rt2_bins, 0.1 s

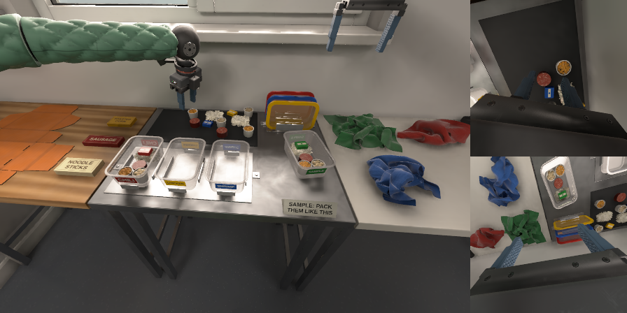R 710 -244 1138, 0 0 -100, 0 100 0, 110. L 807 238 918, 14 16 -98, 90 -44 5, 51. Head 5 42. Camera 145 6 1268, 73 6 -68, 8 -100 0

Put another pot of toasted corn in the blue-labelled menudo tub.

0 128 128 128 128 128 128 0 139 125 123 129 125 140 137 128 128
